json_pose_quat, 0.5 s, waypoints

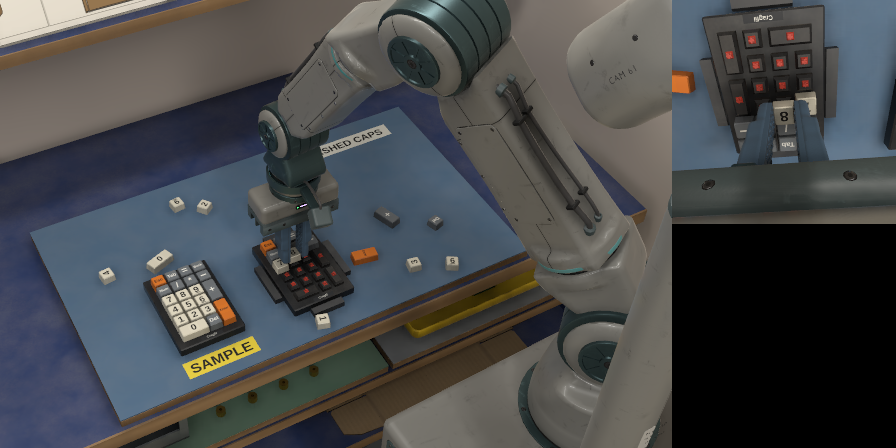R 474 164 59, 1 0 -100, 4 100 0, 16. Camera -366 642 1104, 58 -38 -72, -52 -85 3
{"arm": {"position": [0.474, 0.164, 0.059], "rotation": [0.003, 0.019, 1.000, 0.001], "gripper": 0.016}}

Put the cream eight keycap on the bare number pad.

{"arm": {"position": [0.473, 0.164, 0.054], "rotation": [0.005, 0.015, 1.000, 0.002], "gripper": 0.031}}
